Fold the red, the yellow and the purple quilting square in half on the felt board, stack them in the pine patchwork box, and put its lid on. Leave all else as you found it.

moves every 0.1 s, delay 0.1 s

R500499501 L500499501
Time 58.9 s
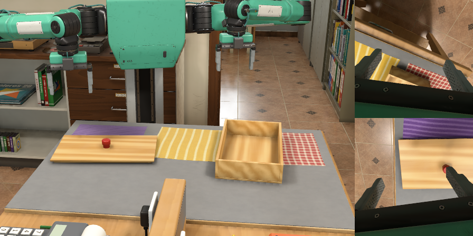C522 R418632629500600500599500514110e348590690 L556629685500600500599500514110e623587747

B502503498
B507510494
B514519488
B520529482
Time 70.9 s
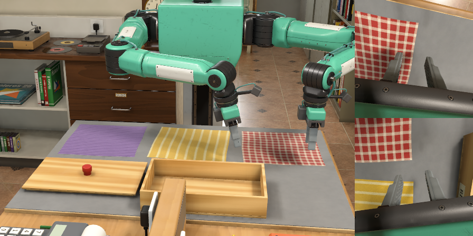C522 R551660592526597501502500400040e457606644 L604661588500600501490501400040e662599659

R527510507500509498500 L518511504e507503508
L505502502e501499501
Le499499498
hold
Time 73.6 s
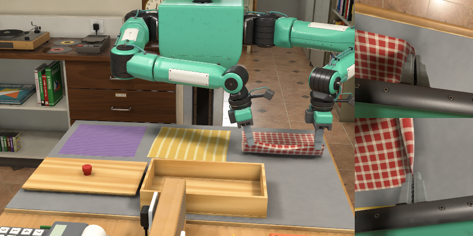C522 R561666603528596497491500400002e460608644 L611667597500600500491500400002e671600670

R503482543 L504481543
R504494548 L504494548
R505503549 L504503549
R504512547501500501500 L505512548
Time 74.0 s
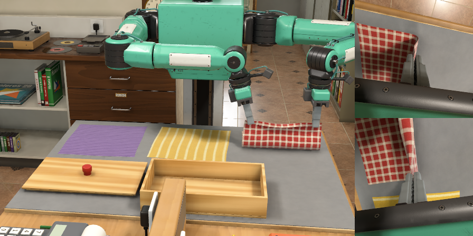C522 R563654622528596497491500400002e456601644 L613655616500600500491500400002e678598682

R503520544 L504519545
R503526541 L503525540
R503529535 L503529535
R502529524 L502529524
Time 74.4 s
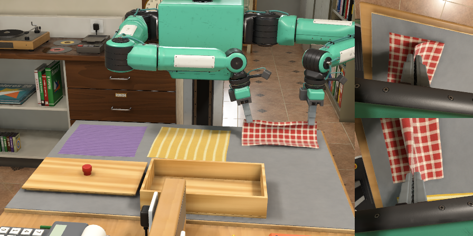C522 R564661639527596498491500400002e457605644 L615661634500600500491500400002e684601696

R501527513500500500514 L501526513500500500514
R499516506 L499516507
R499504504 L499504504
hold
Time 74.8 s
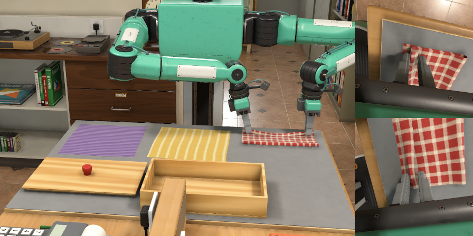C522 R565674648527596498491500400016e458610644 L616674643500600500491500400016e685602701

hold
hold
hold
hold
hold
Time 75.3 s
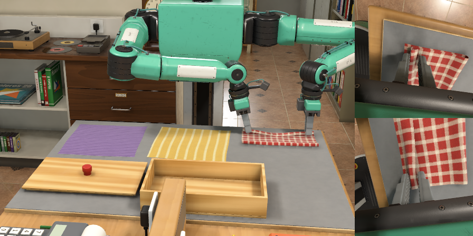C522 R565673649527596498491500400016e458610644 L616674643500600500491500400016e686602701

hold
hold
R498500501 L498499501
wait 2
R499499501
hold
R499499503 L500499503
R500498512 L500497513
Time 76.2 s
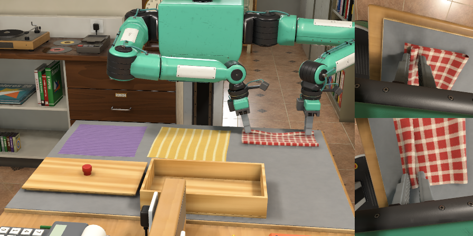C522 R565674649527596498491500400016e458611644 L615674643500600500491500400016e685602701

R500493520500500500510 L500493521500500500510
R495478514 L494478514
R485466501500500501506 L485466499500501500508
R471475486500501503500 L471475484
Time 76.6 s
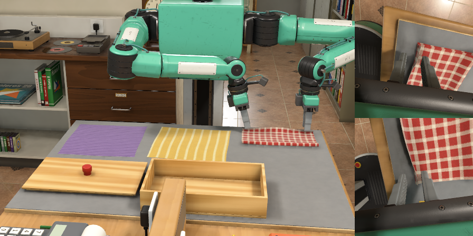C522 R565669654527596498491500400026e458608644 L615670649500600500491500400026e687602705

R460491476501501504500 L459491475500501500500
R456499473501501504500e465492505 L455499471e476496438
R455501473500501504504 L454500471500501500504e471493440
R455500474500501505500 L455499472
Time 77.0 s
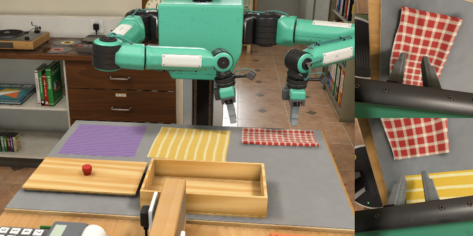C522 R549663645522598498489501401028e444602646 L599664639500600500490500401027e679601684

R455500474501501505500 L455500473500501501500
R455500474501501504500 L455500472
R455500473500501504503 L455500471499501500503
R455500473500501505500e485500506 L454499471499502500500e459499459
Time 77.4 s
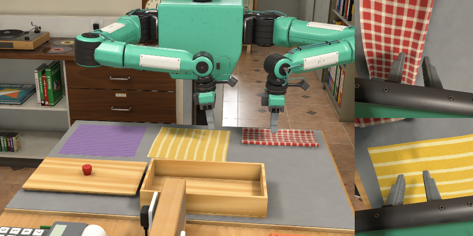C522 R530664633516599499488501401032e430601650 L580664626500600501488501401031e665600662

R455501473500501505500e478497510 L455499471e458498463
R455500473500501504500e477496511 L455500471e456500466
R455500474501501504504e480498510 L455500472499501500504e456501470
R456500474501501504500e482498510 L455499472
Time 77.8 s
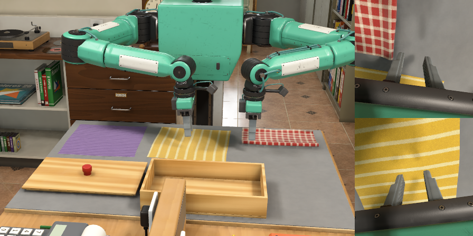C522 R510664621509600499487500401035e419599655 L560664613500600501487501401034e646600645

R456500473500501504500 L455499472500501501500
R456500474500501505500 L456500472500501501500
R458499476500501505500 L459500474499502500500e455499482
R475499486 L475500485499501500500e471499490
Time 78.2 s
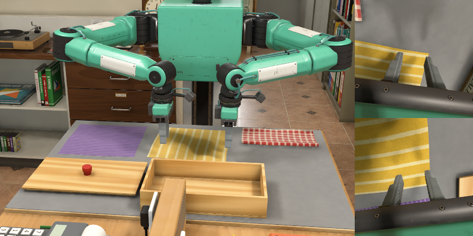C522 R491665609502600500485501401039e412598659 L540664600500600501485501401038e626601634

R492499496 L492499495499500500503
hold
hold
hold
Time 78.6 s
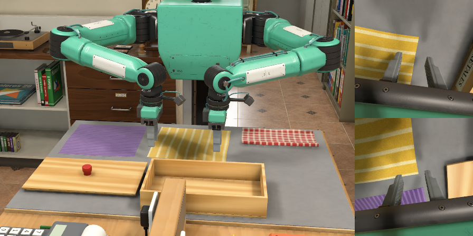C522 R484665605500600500485500401039e410597660 L534664595501600500484500401041e618601632

hold
hold
hold
R501499501 L502499501
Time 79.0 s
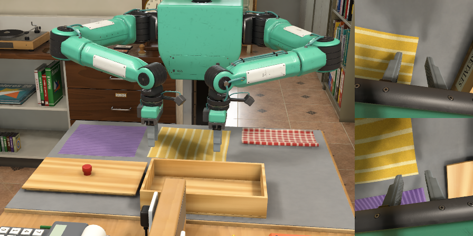C522 R484665605500600500485500401039e410597660 L534664595500600500484500401041e619601632

R502499501
hold
hold
hold
R500515501 L502516502
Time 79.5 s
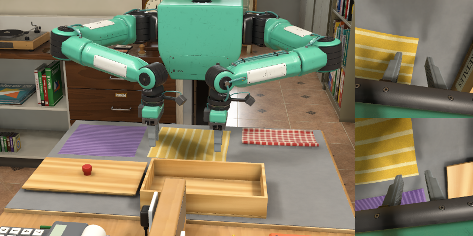C522 R485665605500600500485500401039e410597660 L534664595500600500484500401041e619601632

R500530502 L503531503
R500530502 L502530502
R500519502500500500488 L501519501500500500486
R501509507 L501508506
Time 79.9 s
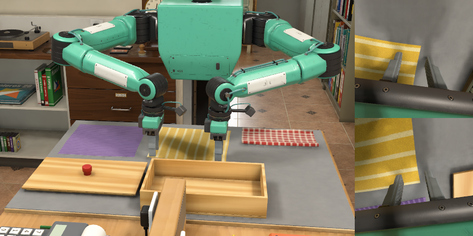C522 R485675605500600500485500401039e411602660 L535674596500600500484500401041e619606632

R502502511500500500476 L502503511500500500485
R502502511 L502503512
R501502508500500500493 L502503509500500500494
R501502507500500500493 L501503508500500500494
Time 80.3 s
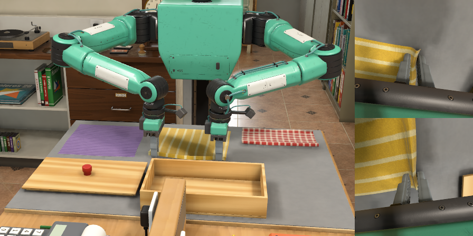C522 R485676608500600500484500401013e410603660 L536676599500600500484500401012e620607633

R500502504500500500495 L501503505500500500495
R500502504500500500500 Le500499500
hold
hold
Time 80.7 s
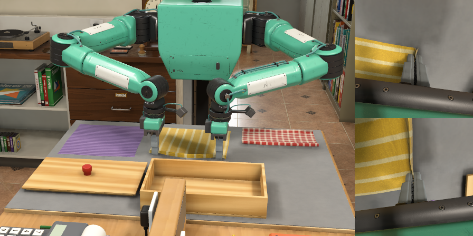C522 R485676610500600500484500401002e409603661 L536676600500600500484500401002e621606633

hold
R501482508 L501483509
R503463516 L503464516
R504453523 L504453522
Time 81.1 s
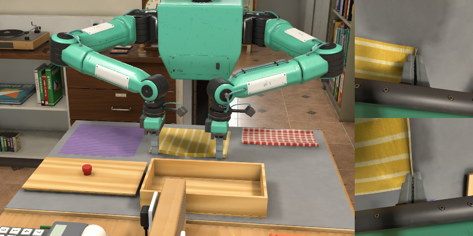C522 R485674611500600500484500401002e409602661 L536674602500600500484500401002e622605633

R505458529 L505457528e512478505
R506470536 L506470536e514482506
R507482542e492489507 L507482543
R508494546e493493506 L507494547
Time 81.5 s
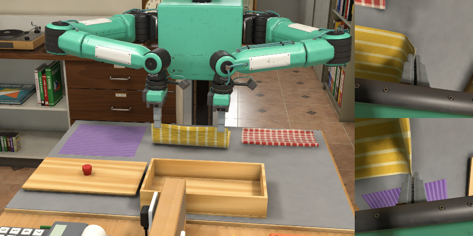C522 R488657623500600500484500401002e404594665 L538656614500600500484500401002e628596635

R508503549 L508503549
R508513548 L508513548
R507520544 L507519545
R506526540 L506525540
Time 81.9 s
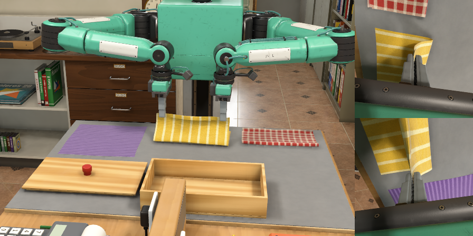C522 R491658643500600500484500401002e402593667 L542657634500600500484500401002e633596638

R506529534 L505529534
R504530524 L504530524
R502526513500500500514 L502526513500500501514
R501516507e503507498 L501516507
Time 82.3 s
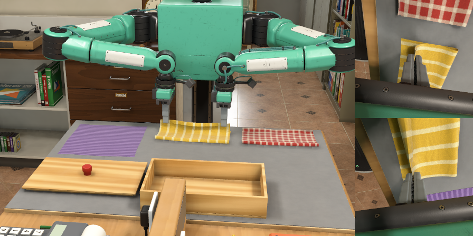C522 R493670658500600500484500401002e402600666 L544670648501600500484500401002e634604638

Le500500500
R500499502 L500499502
hold
L500500501
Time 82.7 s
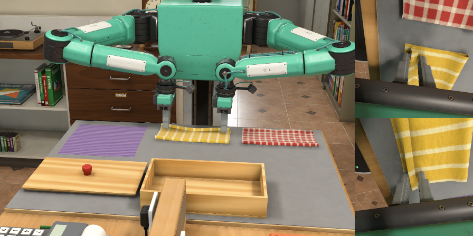C522 R494674659500600500484500401016e403601665 L544674650500600500484500401016e635605638

hold
hold
hold
R502498512 L502498512
R502494521500500500510 L502493522500500500510
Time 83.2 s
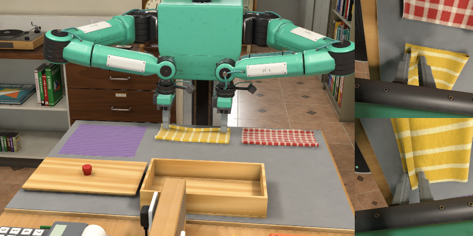C522 R494674659500600500484500401016e403601665 L544674650500600500484500401016e635605638

R496479514 L496478515
R486466500 L486466500500500501500
R472474486 L472474486501500502500
R460491476500499500503 L460490477501499503503
